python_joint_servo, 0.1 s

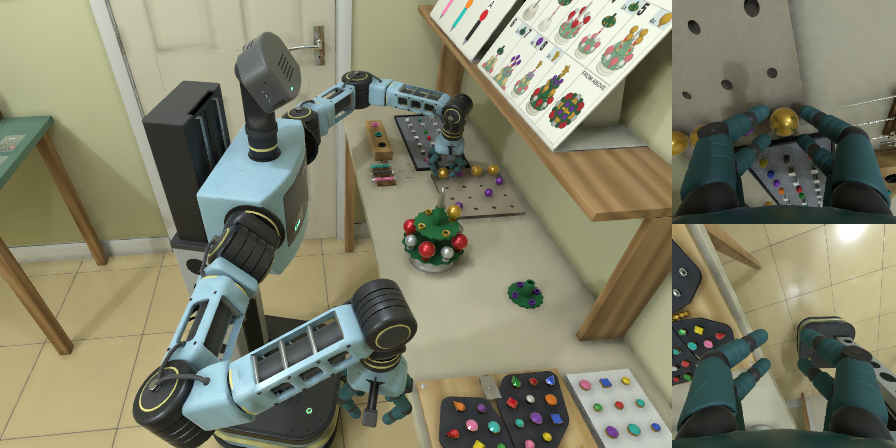R joints 139 96 -112 118 -81 116 26, 337 -420 938, 0 0 -100, -100 2 0, 32, tips 19 -24 131, 19 24 131, -19 23 131, -19 -24 131. L joints 94 72 -92 96 -98 96 -155, 470 427 828, -1 17 -99, -100 -2 0, 31, tips 18 24 131, 19 -23 131, -19 -23 131, -19 23 131. Torso joints 542. Base. Camera 340 -765 1601, -13 74 -65, 99 17 0
right.servo_j([2.433, 1.669, -1.962, 2.060, -1.411, 2.021, 0.458])
right.gripper.move(0.032)
right.move_thumb(0.019, -0.024, 0.131)
right.move_index(0.019, 0.024, 0.131)
right.move_middle(-0.019, 0.023, 0.131)
right.move_ring(-0.019, -0.024, 0.131)
left.servo_j([1.637, 1.261, -1.603, 1.683, -1.703, 1.673, -2.712])
left.gripper.move(0.031)
left.move_thumb(0.018, 0.024, 0.131)
left.move_index(0.019, -0.023, 0.131)
left.move_middle(-0.019, -0.023, 0.131)
left.move_ring(-0.019, 0.023, 0.131)
torso.move(0.542)
base.move(0.000, 0.000, 0.000)

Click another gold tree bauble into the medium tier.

right.gripper.move(0.031)
right.move_thumb(0.018, -0.023, 0.131)
right.move_ring(-0.019, -0.023, 0.131)
left.servo_j([1.621, 1.269, -1.610, 1.693, -1.715, 1.645, -2.715])
